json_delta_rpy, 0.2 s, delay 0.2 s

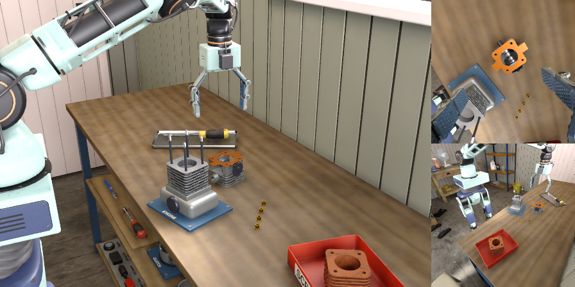R 564 324 223, -2 0 -100, 100 0 -2, 125. Base. Camera 97 -823 680, 33 85 -41, 93 -38 -3

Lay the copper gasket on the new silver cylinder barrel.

{"arm": {"position": {"x": 5.4, "y": 4.1, "z": -41.3}, "rotation": {"roll": 0.0, "pitch": 0.1, "yaw": 6.7}, "grip": 0.93}}
